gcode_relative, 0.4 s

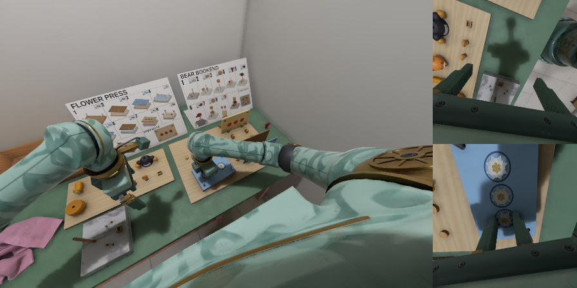R 380 -123 869, 0 -1 -100, -98 -18 0, 27. L 356 103 1034, 0 0 -100, -100 -10 0, 110. Base. Camera 109 -35 1441, 54 -28 -79, -46 -89 0

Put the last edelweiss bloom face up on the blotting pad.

T1 G91 G1 X-0.3 Y-0.5 Z0.9 A0.0 B0.0 C0.0 S38.4
